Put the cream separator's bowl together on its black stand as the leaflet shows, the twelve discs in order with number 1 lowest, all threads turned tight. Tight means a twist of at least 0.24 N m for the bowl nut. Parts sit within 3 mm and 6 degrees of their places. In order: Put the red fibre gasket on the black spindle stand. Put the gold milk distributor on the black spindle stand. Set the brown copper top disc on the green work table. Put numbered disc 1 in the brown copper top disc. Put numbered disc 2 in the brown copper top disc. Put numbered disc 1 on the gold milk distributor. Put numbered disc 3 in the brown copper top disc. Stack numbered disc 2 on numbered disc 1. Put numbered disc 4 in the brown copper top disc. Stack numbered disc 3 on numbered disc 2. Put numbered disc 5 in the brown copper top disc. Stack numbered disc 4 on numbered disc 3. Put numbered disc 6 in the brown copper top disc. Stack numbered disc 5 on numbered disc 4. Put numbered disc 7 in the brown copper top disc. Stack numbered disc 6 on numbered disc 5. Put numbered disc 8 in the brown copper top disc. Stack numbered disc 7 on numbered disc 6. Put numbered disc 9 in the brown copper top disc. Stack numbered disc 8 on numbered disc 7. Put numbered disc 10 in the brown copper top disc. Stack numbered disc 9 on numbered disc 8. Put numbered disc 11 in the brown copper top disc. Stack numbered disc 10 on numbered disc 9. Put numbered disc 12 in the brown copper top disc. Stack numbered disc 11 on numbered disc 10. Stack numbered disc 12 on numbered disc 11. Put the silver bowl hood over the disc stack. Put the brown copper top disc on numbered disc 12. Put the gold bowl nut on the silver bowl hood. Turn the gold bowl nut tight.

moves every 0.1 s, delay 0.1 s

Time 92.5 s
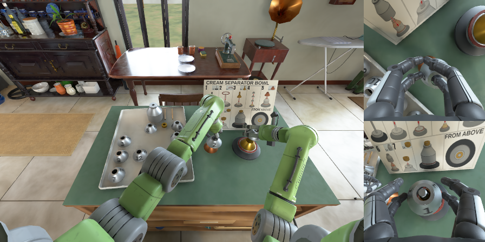C545 R590642370485569570598517504077t518449647i518542646m482545646r482453647e562627264 L541656377517596521576500435000t518504646i518491646m482491645r482510645e487598299

hold
hold
hold
hold
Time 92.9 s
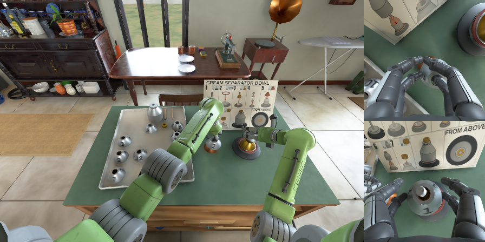C545 R590644370485569570598517504077t518449647i518542646m482545646r482453647e562628264 L541657377518596521576500435000t518504646i518491646m482491645r482510645e487599298

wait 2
R498498499 L498498499
L497498499
R498499499
R498499499
hold
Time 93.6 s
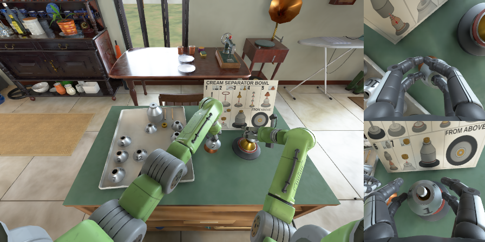C545 R590643370485569570598517504077t518449647i518542646m482545646r482453647e562628264 L540657377518596521576500435000t518504646i518491646m482491645r482510645e487599298

Lt500498499
hold
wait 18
R500501500500500502500 L499500499
R501503501500500503500 L499501499t500504500i500498500m500497501r500502501
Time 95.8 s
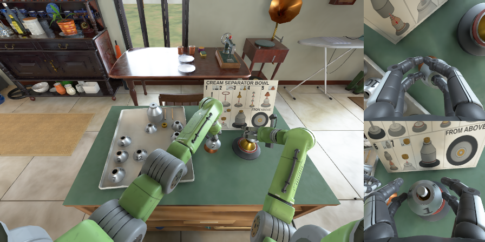C545 R590644370484569570598518504077t518449647i518542646m482545646r482453647e562627264 L540657377518596521576500435000t518504646i518491646m482491645r482510645e487599298

R500504500 L499501499t500515500i500489500m500490501r500509501
R499503499 L499501499t500520500i500484500m500487501r500512501
R497502499 Li500486501r500511501
R496501499 Lt500507500r500508500
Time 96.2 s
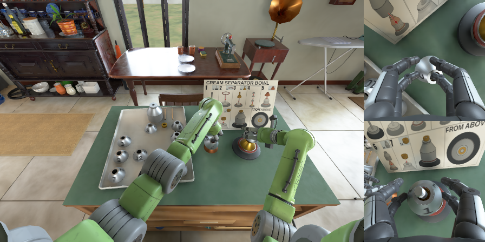C545 R590645371483569570598520504077t518449647i518542646m482545646r482453647e562628264 L541658377518596521576500435029t518523646i518478646m482480646r482521647e487599298

R496501498 Li500498500r500503500
R497501498 L499498497
R498502499 L501491493t500499500r500499500
R499503500500500499500 L503483490
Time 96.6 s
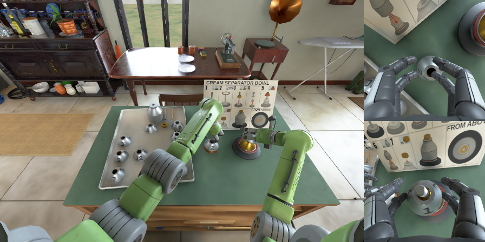C545 R589646371483569570598520504077t518449647i518542646m482545646r482453647e562628264 L541657376518596521576500435032t518525646i518476647m482478646r482524647e487599298

R500506499500500495500 L503478490
R500509498500500491500 L502479492t500499500i500501500
R500512498500500488500 L501486496
R501515499501500488500
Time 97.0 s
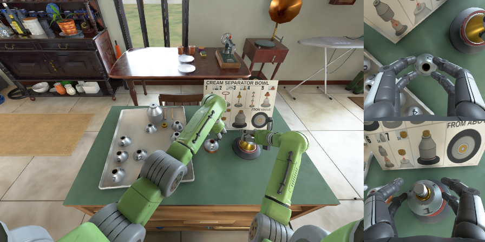C545 R590650371490571570599509504077t518449647i518542646m482545646r482453647e560630262 L542649373518596522576500435030t518523646i518477646m482478646r482523646e487597296

R500520500501500492500 L499499499
R500523499
R499517499
R499510498
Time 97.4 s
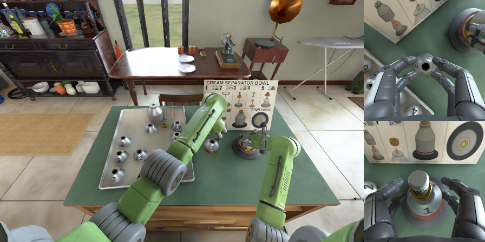C545 R590659371495571570600503504077t518449647i518542646m482545646r482453647e558633260 L542649373518596521576500435030t518523646i518477646m482478646r482523646e487596296

R499505499
R499502499
hold
hold
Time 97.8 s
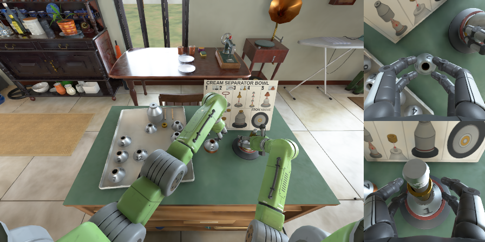C545 R590660371496571571600502504077t518449647i518542646m482545646r482453647e558633260 L542649373518596521576500435030t518523646i518477646m482478646r482523646e487596297

R499501499
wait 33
L496491499
Rt500497500i500504501m500502501r500499501 L490484500
Rt500492500i500513501m500510501r500491501 L473486501500500498500
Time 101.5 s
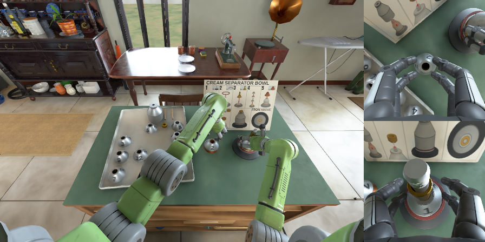C545 R590660371496571571600502504077t518449647i518542646m482545646r482453647e558633260 L541647373518596521576500435030t518523646i518477646m482478646r482523646e487595296

R499499499t500490500i500519500m500516501r500486500 L457496502500501497500
R498491499t500492499m500518499r500488499 L446502503500501496500
R498477500i500509499m500511499 L443504503500500496500
R498461499t500498500m500504500 L442506503500500496500
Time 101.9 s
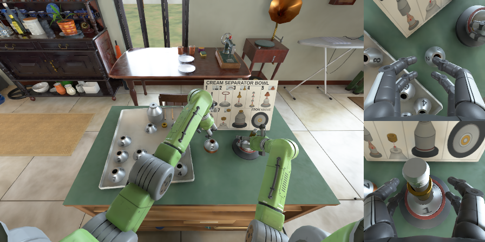C545 R590658371495571571600502504105t518439647i518560647m482560647r482440647e558632260 L524645375523595522576497435030t518523646i518477646m482478646r482523646e474601293

R496449499m500501500 L443506503500500497500
R489443499 L444505503500500497500
R481445500t500501500m500499500 L444505503500500496500
R471450501 L443506503500501496500
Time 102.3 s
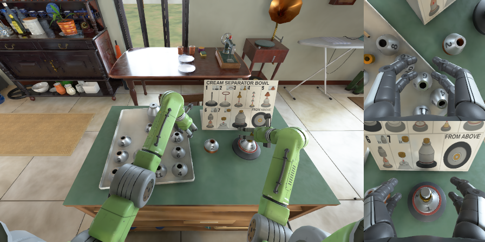C545 R587638371495570571600502504109t518437647i518562647m482562647r482439646e559626264 L502647377528594522575493435030t518523646i518477646m482478646r482523646e462605290

R462456502 L443507503500501496500
R453465502500500499500 L444506503500500497500
R448472502500500499500 L444505503500500497500
R445480502500500499500 L444505503500500497500
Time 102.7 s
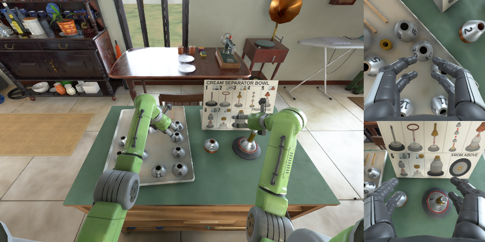C545 R571621372496571571600501504108t518438647i518562647m482562647r482439646e555621267 L479650378533592522574489434030t518523646i518477646m482478646r482523646e452607289

R444488502 L445505503500500496500
R445503502500500499500 L445506503500500496500
R451519502 L445505504501500497500
R465537501 L445506503501500497500
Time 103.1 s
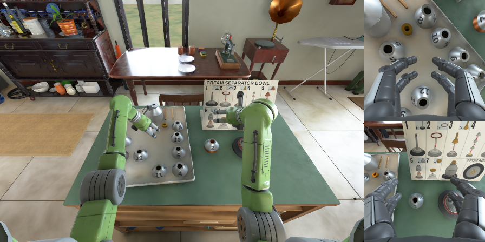C545 R549619373498571571600500503108t518438647i518562647m482562647r482439646e549621266 L457652380539590522573485434030t518523646i518477646m482478646r482523646e442606291

R480549500 L445505503501500497500
R492556499 L446505503500500497500
R498557499 L446504503500500497500
R501557499 L447504503501500496500
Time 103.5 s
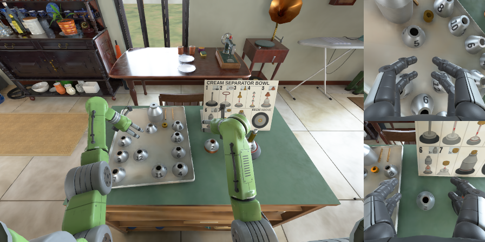C545 R541639374498571570600500503108t518438647i518562647m482562647r482439646e548628259 L434655382543587522572481433030t518523646i518477646m482478646r482523646e431603296

R501554499 L451506502501500496500
R501543498 L465510501
R501530498 L481513500
R502515498 L494509499
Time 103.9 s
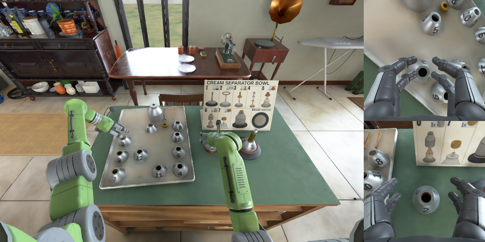C545 R542659374498571570600500503108t518438647i518562647m482562647r482439646e549633254 L417659383548585522571478433030t518523646i518477646m482478646r482523646e422600300

hold
L502499499
hold
hold
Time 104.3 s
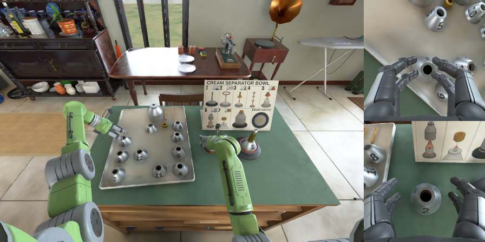C545 R542662374498571571600500503108t518438647i518562647m482562647r482439646e549634254 L416660383547585522571478433030t518523646i518477646m482478646r482523646e421601300

R500500500
hold
hold
hold
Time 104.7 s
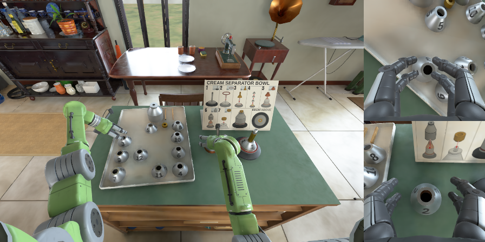C545 R542662374498571571600500503108t518438647i518562647m482562647r482439646e549634254 L416660384547585523571479433030t518523646i518477646m482478646r482523646e421601300

hold
hold
R502500499 L503499499
R503500499
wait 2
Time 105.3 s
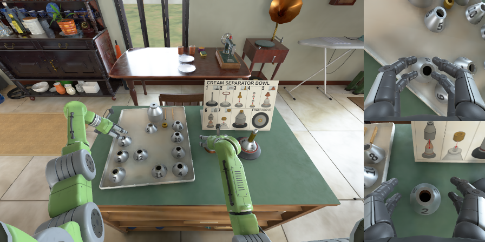C545 R542662374498571571600500503108t518438647i518562647m482562647r482439646e549634254 L416660384547585522571479433030t518523646i518477646m482478646r482523646e422601300

hold
R501504498t500504500i500495500m500496500r500505500 L501503502t500497500i500504500m500504500r500496500
R502509497t500510500i500490500m500490500r500511500 L500509507t500496500i500505500r500495500
R502512497t500511500i500488500m500488500r500513500 L499513510m500504500r500495500
R502510498t500508500i500488500m500488500r500513500 L498513511t500496500i500505500m500504500r500495500
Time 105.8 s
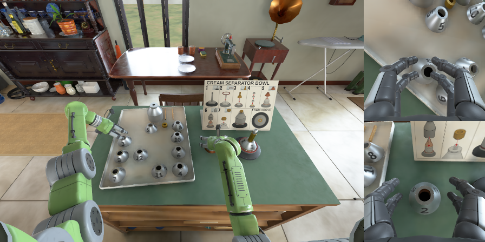C545 R542665374498571571600500503094t518445647i518555647m482556647r482446646e549634253 L416663386547585522571478433023t518520646i518481646m482481646r482520647e420600304

R502506498t500505500i500495500m500489500r500506500e500500500 L499508507t500496500i500505500m500504500r500495500e497501509
Rt500504500i500495500m500495500r500505500e500500500 Li500505500m500504500r500495500
Rt500506500i500495500m500500499r500501500 L500499499t500496500i500505500m500504500r500495500
Rt500496500i500496500m500497500r500504500 Lt500496500i500505500m500504500r500495500
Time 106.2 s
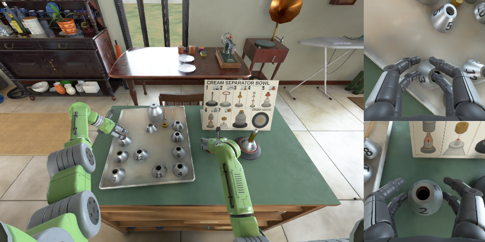C545 R543667373498571571600500503078t518452647i518547646m482546647r482454646e549634252 L416666388547585522571478433013t518516646i518486646m482485646r482515647e420600305

Rt500497500i500495500m500494500r500506500 Lt500496501i500505500m500499500r500494500
R500500500t500499500i500495500m500493500r500506500 Lt500496501i500505500m500499500r500499500
Lt500496500i500505500r500500499
Rt500503500i500496500m500495500r500505500 Lt500494500i500505500
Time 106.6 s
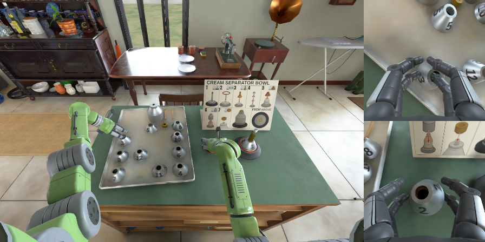C545 R543667373498571571600500503072t518452647i518540646m482540646r482459646e549634252 L415666388547585522571479433001t518510647i518492647m482484647r482512647e420600305

R501499499t500503500i500497500m500496500r500505500 Lt500494500
Rt500504500i500504500m500504500r500497500 Lt500498498i500504498m500505498r500494498
Rm500505500r500495500 Lt500498498i500505497m500506498r500493498
Rt500502500m500505500r500495500
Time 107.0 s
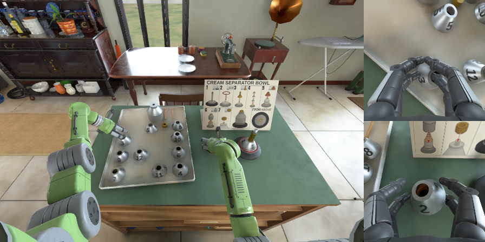C545 R543667373498571571600500503069t518455647i518540647m482540646r482460647e549634252 L415666388547585523571479433000t518507647i518494647m482485646r482511646e420600305

Rm500502500r500498500 Lt500496499i500505498m500506499r500494499
Lm500505499r500495499
Rr500501500
hold
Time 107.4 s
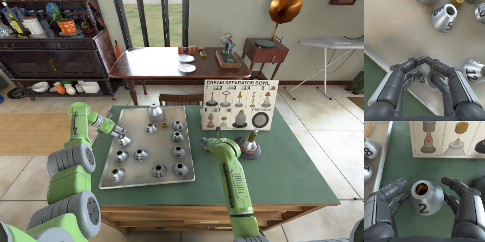C545 R543667373498571571600500503070t518456647i518543646m482543646r482456647e549634252 L415666389547585523571479433000t518507647i518494646m482489646r482508646e420600305

hold
R501498499
R501490499
R501480499
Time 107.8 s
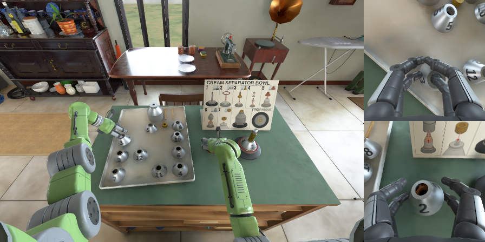C545 R543665373498571571600500503070t518457647i518543646m482543646r482457647e549634253 L415666388547585523571479433000t518507647i518494646m482489646r482508646e420600305

R500466499
R500456499
R500448499
R502446499 L501498498t500497499i500505498
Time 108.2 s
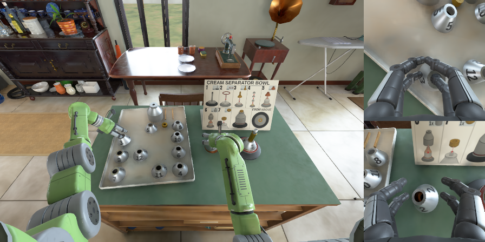C545 R543652373498570571600500503070t518457647i518543646m482543646r482457647e549630255 L415666388547585523571479433000t518507647i518494646m482489646r482508646e420600305

R506446499 L502489498
R513448499 L505479499t500498498
R528457498500500502500 L517469498500500501500t500497498m500503499r500497499
R542469496500500505500 L532466496
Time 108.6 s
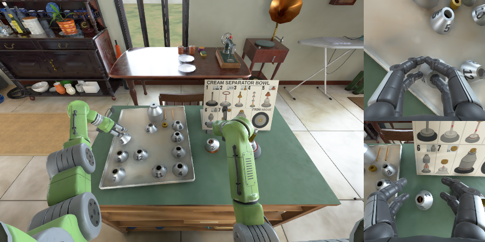C545 R546630373497570571600500503070t518457647i518543646m482543646r482457647e550623261 L417661388547585523571479433000t518507646i518495646m482490646r482507646e422599304

R552483495500500506500 L546475494500500503500
R555493496500500506500e517496508 L555487494499500504500t500497499
R556499496499500506500e519498510 L559495494499500504500
R556500497500500506500 L559497495499500504500e531511489
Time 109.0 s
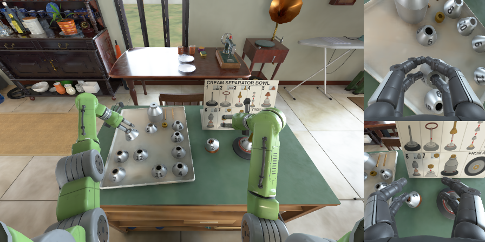C545 R566624372491570571600508504070t518457647i518543646m482543646r482457647e556621264 L435652387542588523573482434000t518507646i518495646m482490646r482506646e434602298

R555502497500500506500 L558499494499500504500e530511490
R550505496500500506500 L558498494500500504500e528509492
R535517496 L557497494500500503500
R519531497 L557498493500500503500i500504498
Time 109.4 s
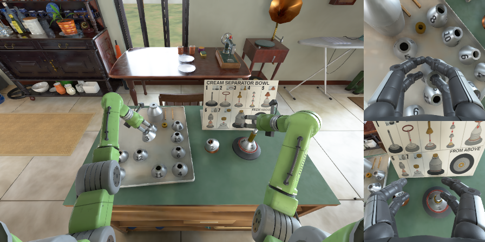C545 R588628370484569570598518504070t518457647i518543646m482543646r482457647e564620267 L461652384536591522574487434000t518507646i518495646m482490646r482506646e446606293

R506534498 L556498493499500503500
R501529499 L556497494499500503500
R500524499 L557498494500500503500
R500519498 L557497495500500504500t500498499
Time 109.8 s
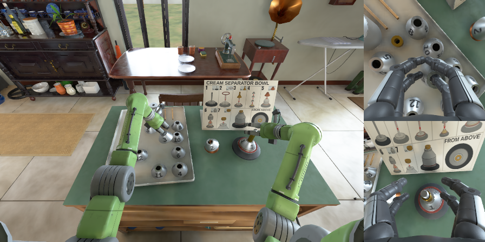C545 R590639370485569570598517504070t518457647i518543646m482543646r482457647e563625264 L482652382532592522575490435000t518507646i518495646m482490646r482506646e456606292

R500511498 L557497494500500504500
L557497494500500504500
L556498493500500503500
L556497494500500503500e530492507
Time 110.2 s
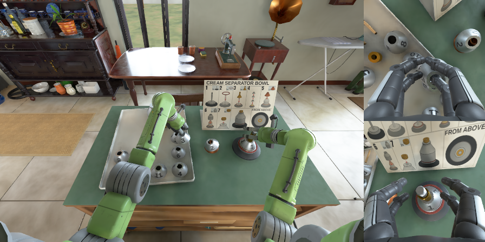C545 R590644370485569571598517504070t518457647i518543646m482543646r482457647e562626263 L505651380526594522575494435000t518508646i518495646m482490646r482506646e468603294

Re501501502 L556497494500500503500e531492509
L555497494500500504500
L551497494500500503500
L545498494500500503500
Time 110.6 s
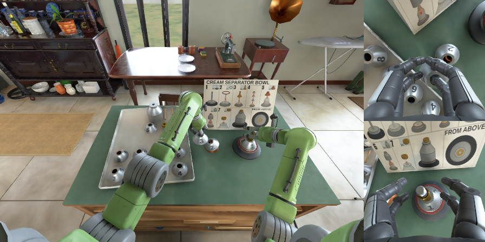C545 R590643370485569570598517504070t518457647i518543646m482543646r482457647e562625263 L528650378521596521576498435000t518508646i518495646m482490646r482506646e481597297

L532504495
L520510497501500501500
L508516498
L501515499
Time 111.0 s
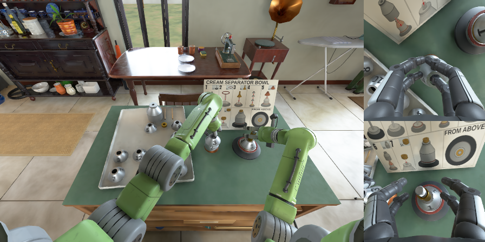C545 R590643370485569571598517504070t518457647i518543646m482543646r482457647e561625263 L541653377518596521576500435000t518508646i518495646m482490646r482506646e487595299

L498511499
hold
hold
hold
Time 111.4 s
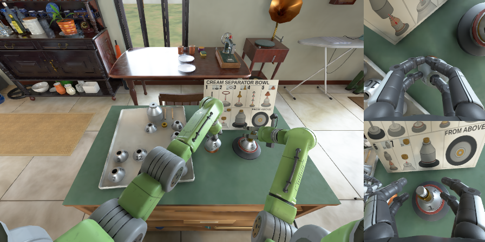C545 R590643370485569571598517504070t518457647i518543646m482543646r482457647e562625263 L541657377518596521576500435000t518508646i518495646m482490646r482506646e487596298

hold
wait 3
R497499499 L497499499
hold
hold
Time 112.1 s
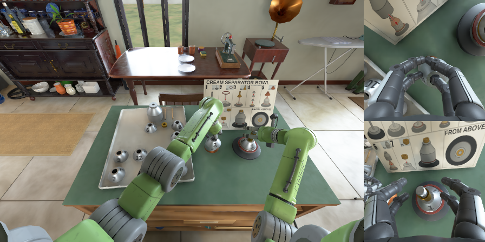C545 R590643370485569571598517504070t518457647i518543646m482543646r482457647e562625263 L540657377518596521576500435000t518508646i518495646m482490646r482506646e487596298

hold
hold
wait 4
L498491498
L495483498
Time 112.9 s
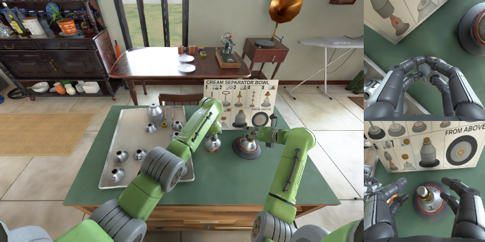C545 R590643370485569571598517504070t518457647i518543646m482543646r482457647e562625263 L540656377518596521576500435000t518508646i518495646m482490646r482506646e487596298

L482480499
L467485499
R498498499 L455492498
L450496498
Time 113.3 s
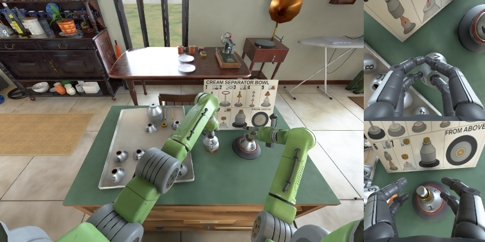C545 R590643370485569571598517504070t518457647i518543646m482543646r482457647e561625263 L531650377518596522576500435000t518508646i518495646m482490646r482506646e480597296

L449499499
Re501499501 L453500499e478511495
L463500499
L475500499
